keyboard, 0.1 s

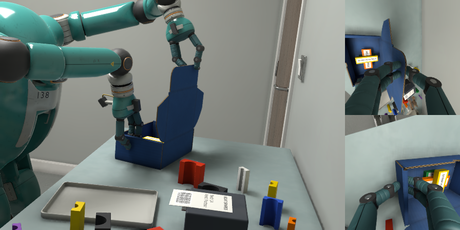R -88 335 1157, 18 96 20, 40 -26 88, 7, tips 0 -12 144, 12 11 145, -12 12 145. L 72 117 1272, 43 86 -28, 79 -51 -35, 3, tips 0 11 146, 12 -10 147, -12 -9 147. Base. Camera 393, 2 21 98, 100 -9 0

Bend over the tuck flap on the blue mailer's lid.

R> thumb 0 4 -2 index 0 -2 -1 middle 0 -1 -2 L> x3 thumb 0 -8 -6 index 0 6 -4 middle 0 6 -4
